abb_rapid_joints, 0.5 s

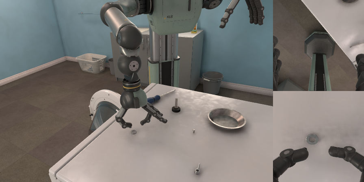R joints 89 35 -102 44 -76 8 10, 680 -407 29, 8 1 -100, -2 100 1, 30, tips 0 -25 129, 23 102 129, 0 23 131, -23 102 130. L joints 137 8 -123 81 -75 49 -114, 555 59 330, 0 0 -100, 0 -100 0, 126, tips 0 76 145, 23 -74 147, 0 -74 147, -23 -74 147. Torso joints 824. Camera 1249 -515 472, -87 18 -46, 23 97 -6
T_ROB_R: MoveAbsJ [88.9,34.6,-101.9,44.5,-75.6,7.8,10.2], vmax, fine, tool0;
T_ROB_R: g_MoveTo 30.4;
T_ROB_R: Set_thumb [0.0,-24.8,128.6];
T_ROB_R: Set_index [23.0,102.3,129.3];
T_ROB_R: Set_middle [0.0,23.3,130.7];
T_ROB_R: Set_ring [-23.0,101.9,129.8];
T_ROB_L: MoveAbsJ [136.9,8.1,-122.8,80.9,-74.9,49.4,-114.3], vmax, fine, tool0;
T_ROB_L: g_MoveTo 126.1;
T_ROB_L: Set_thumb [0.0,75.8,144.9];
T_ROB_L: Set_index [23.0,-74.1,146.5];
T_ROB_L: Set_middle [0.0,-74.1,146.5];
T_ROB_L: Set_ring [-23.0,-74.1,146.5];
Set_torso [823.8];

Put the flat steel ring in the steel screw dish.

T_ROB_R: MoveAbsJ [90.3,33.3,-107.5,41.8,-74.5,12.3,9.7], vmax, fine, tool0;
T_ROB_R: g_MoveTo 31.2;
T_ROB_R: Set_thumb [0.0,-25.5,129.4];
T_ROB_R: Set_index [23.0,102.5,129.0];
T_ROB_R: Set_middle [0.0,23.4,130.6];
T_ROB_R: Set_ring [-23.0,103.6,128.4];
T_ROB_L: MoveAbsJ [136.8,8.2,-122.8,80.9,-75.0,49.3,-114.3], vmax, fine, tool0;
